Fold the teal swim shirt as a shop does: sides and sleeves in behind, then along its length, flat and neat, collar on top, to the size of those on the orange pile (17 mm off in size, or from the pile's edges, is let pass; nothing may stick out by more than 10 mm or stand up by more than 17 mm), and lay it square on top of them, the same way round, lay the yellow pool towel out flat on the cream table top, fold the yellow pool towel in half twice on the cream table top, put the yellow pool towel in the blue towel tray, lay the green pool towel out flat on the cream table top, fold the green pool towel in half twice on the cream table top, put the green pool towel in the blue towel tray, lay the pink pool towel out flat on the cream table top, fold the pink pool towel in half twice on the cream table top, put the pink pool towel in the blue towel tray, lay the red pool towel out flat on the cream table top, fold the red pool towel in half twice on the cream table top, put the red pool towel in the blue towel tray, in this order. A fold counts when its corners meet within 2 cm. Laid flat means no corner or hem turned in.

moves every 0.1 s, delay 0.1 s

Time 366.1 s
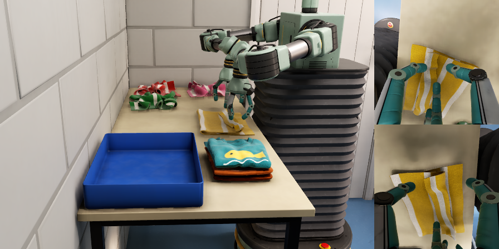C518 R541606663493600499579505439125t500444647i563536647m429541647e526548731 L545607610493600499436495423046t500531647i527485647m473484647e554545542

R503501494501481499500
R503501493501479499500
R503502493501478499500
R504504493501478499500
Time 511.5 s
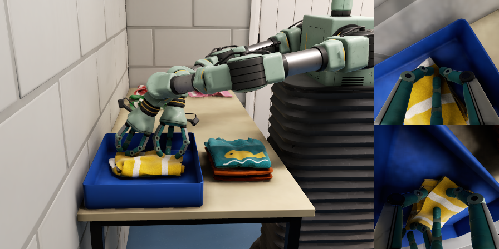C518 R482617537487593465511467406044t500471646i526515647m474515647e531556615 L447613536449586506495489599013t500515647i513493647m487493647e536544496

Rt500496501 L501504501
L502504501
L502503501
L502502501
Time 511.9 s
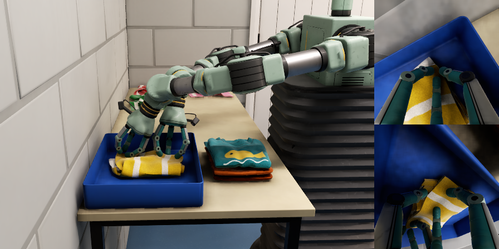C518 R482617537487593465511467406044t500470646i526515647m474515647e531556614 L447615537449586506495489599013t500515647i513493647m487493647e536545497

L501501501
Rt500496502
hold
R502502501t500495502
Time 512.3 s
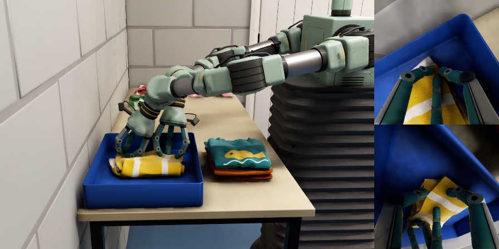C518 R482617537487593465511467406045t500470646i526515647m474515647e531556614 L447616537449586506495489599013t500515647i513493647m488493646e536545497

hold
Rt500495501
hold
R502501502 Lm498500501
L501500500
R501502502
Rt500495501
L501499501
hold
R502501501t500494502
hold
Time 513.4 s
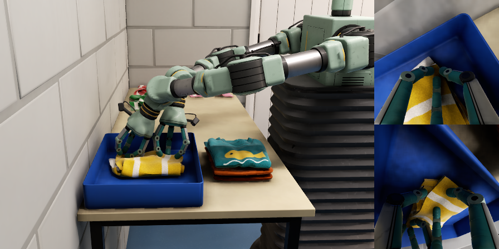C518 R482617537487593465512467406045t500470646i526515647m474515647e531556614 L447616536449586506495489599013t500515647i513493647m488493647e536546497

R502502501 L500499501
L499499501m498499501
R501502502 L497499501
L495499501
L494499501
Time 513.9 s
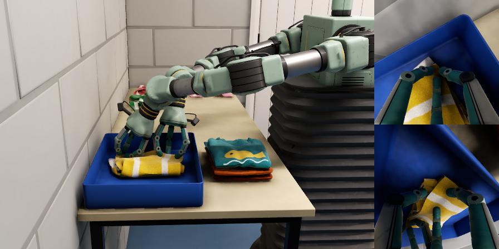C518 R482617537487593465512467406045t500470647i526515647m474515647e531556614 L447616537449586506495490599013t500515647i513493647m487493647e535546498

L493500500m498499500
L492500500
L492500501m500498500
L492500501
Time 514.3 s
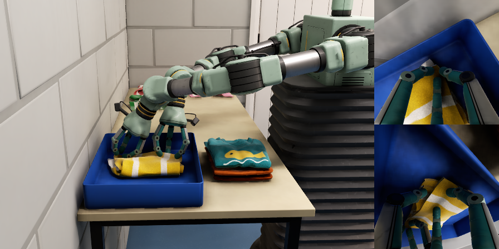C518 R482617537487593465512467406045t500470647i526515647m473515647e531556614 L444616536449586506495489599014t500515647i513493647m486493646e535546500

L492500500
L493500500m501498501
L494500501m502498501
L496500500
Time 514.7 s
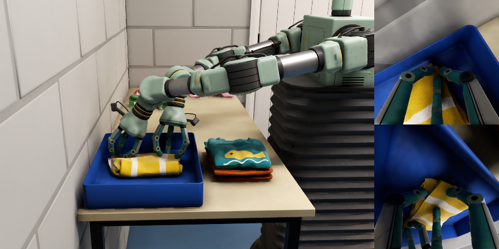C518 R482617537486593465512467406045t500470647i526515647m473515647e531556614 L441616536449586506495489599014t500515647i513493647m486493647e534547504

Lm502499500
Rt500494502
hold
L501499501
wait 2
R502502501501501500500
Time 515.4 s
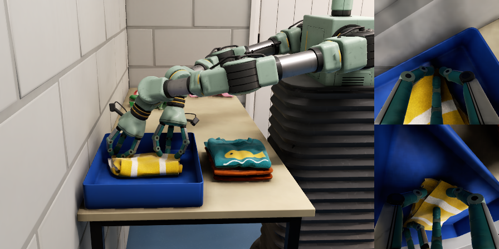C518 R482617537486593465512467406045t500469647i526515647m473515647e531556614 L440616536449586506495489599013t500515647i513493647m488493646e533548505

R503503501502501501500
R503504501504502502500 Lm499498501
R503504501505502503500
R503504500505502503500t500494501
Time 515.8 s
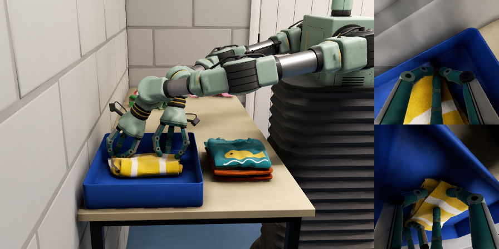C518 R482617537484593468511470405045t500470647i526515647m473515647e531555614 L440616536449586506495489599013t500515647i513493647m488493647e533548506

R503504500504501503500
R502504501503501502500
R502503501
hold
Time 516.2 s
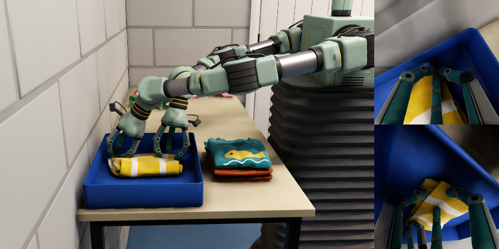C518 R482617536481594473511474404045t500470646i526515647m473515647e532554612 L440616537449586506495489599013t500515647i513493647m488493647e533548506

Lm499498500
R502503502
hold
Rt500498501i491495500
Ri491495502 Lm498499501
Ri491495502
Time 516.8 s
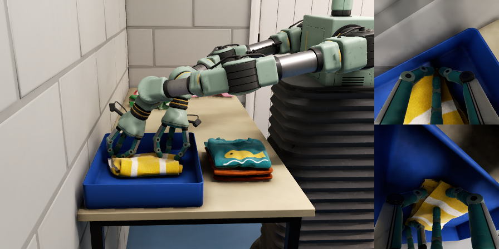C518 R482618536481594473511475404043t500470646i523514647m473515647e532554611 L440616537449586506495489599013t500515647i513493647m488493646e533548506

Ri490494500
Ri489493498
hold
hold
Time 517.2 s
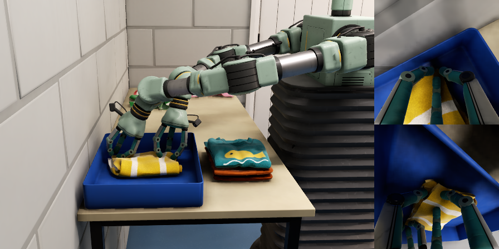C518 R482618536481594473511475404035t500470646i513508648m473516647e532554611 L440616537449586506495490599013t500515647i513493647m488493646e533548506

hold
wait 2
R502496501 L503493500m498499502
R502489501 L504487499
R502480501 L506479499
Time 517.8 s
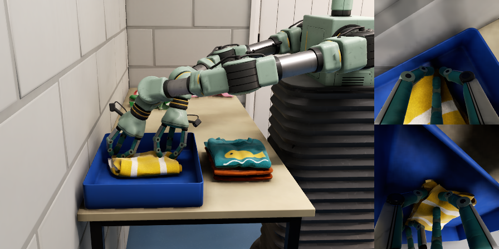C518 R482617536481594473511475404032t500470646i510506647m473516647e532554611 L440616537449586506495489599013t500515647i513493647m487493646e534547505

R502472501t500498500 L509473498
R502466502 L511467497m501500500
R504462505 L513464496m502501499
R506461508 L514463494
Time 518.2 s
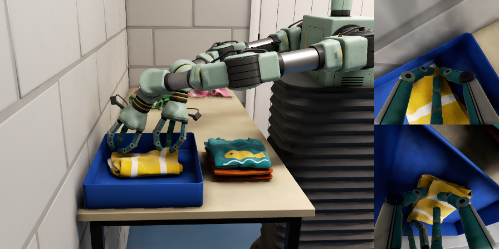C518 R482611536481594473511475404033t500468647i509505647m473516647e530550613 L442609536449586506495489599015t500515647i513493647m486492648e534542500

R507462512 L516464493
R506472511 L512473495
L508484497
R503492504
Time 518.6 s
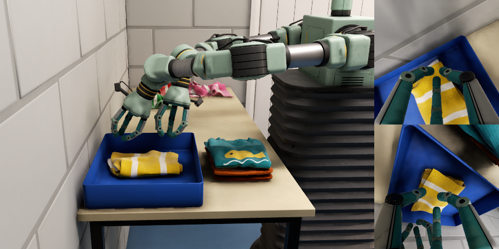C518 R484600539481594473511475404033t500468647i509505647m473516647e528543618 L446598533448585506495489599013t500515647i513493647m487493647e536535493

R502497502
hold
hold
R501501501i518510500m499501500 L502501502
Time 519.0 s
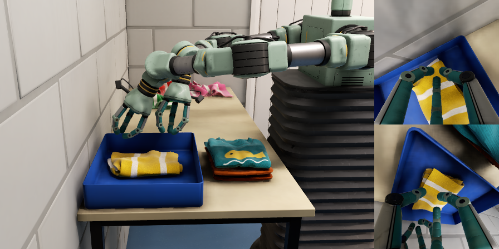C518 R484598540481594473511475404033t500468647i509505647m473516647e528542619 L447597533449586506495489599013t500515647i513493647m487493647e536534492

R501504501499500499500i520512500m498501500 L502505502
R500509500498500499500 L502510503
R500512499497499498500 L502513503
R499514499497499498500 L502516503
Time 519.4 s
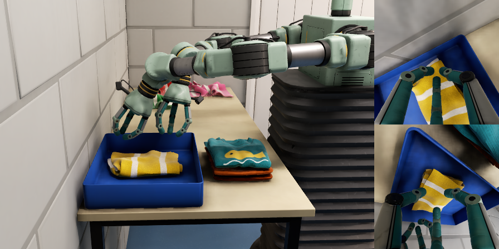C518 R484599540482594472510474404047t500468647i525514647m472516647e528543618 L447599533449586506495489599013t500515647i513493647m487493647e536535493

R499515499497499498500 L502518503
R499516499497499498500 L502519504
R499517499497499498500 L502519504
R499516499496499498500 L502518504
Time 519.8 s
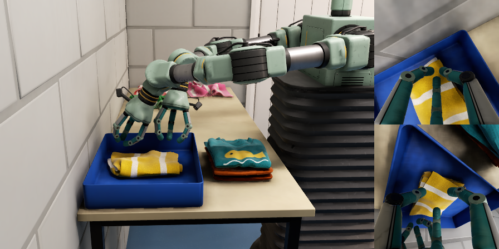C518 R483605539484594469511471405050t500468647i529517647m472517647e529547618 L447605534449586506495489599013t500515647i513493647m487493647e536538494

R499515500 L502517503
R499512500497500499500 L501514503
R500509500498500499500 L502511503
R501505500 L502506502
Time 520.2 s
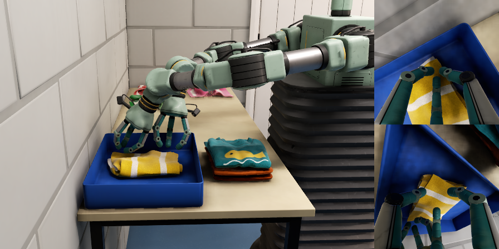C518 R482610538486593466511467406050t500468647i529517647m472517647e530551617 L447611535449586506495489599013t500515647i513493647m487493647e536542495

hold
hold
hold
hold
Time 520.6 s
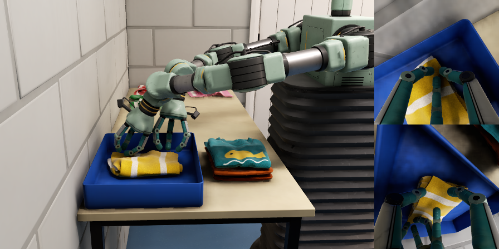C518 R482611538487593465511466406050t500468647i529517647m472517647e530553617 L447613535449586506495489599013t500515647i513493647m487493647e536543496

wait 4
R501501501
R501506501
R502510501
R502512501
R502511501
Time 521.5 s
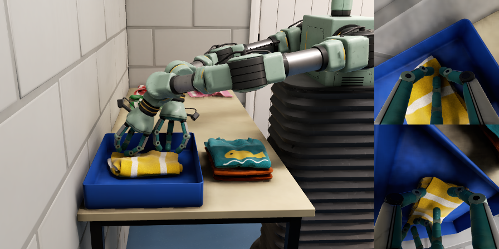C518 R482613538487593465511466406050t500468647i529517647m472517647e530554617 L447613535449586506495489599013t500515647i513493647m487493647e536543496

R502508502
R501505501t500499500
R501504501
hold
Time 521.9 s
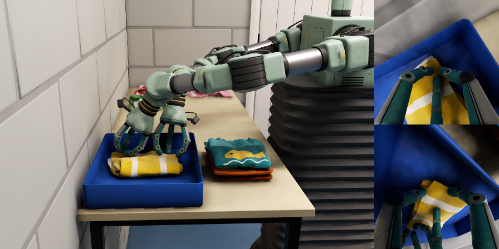C518 R482616538487593465511466406049t500468646i529517647m472517647e531555616 L447613535449586506495489599013t500515647i513493647m487493647e536543496

hold
R502501501t500497501
Rt500496501
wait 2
Rt500495502 L502500501
L502503501
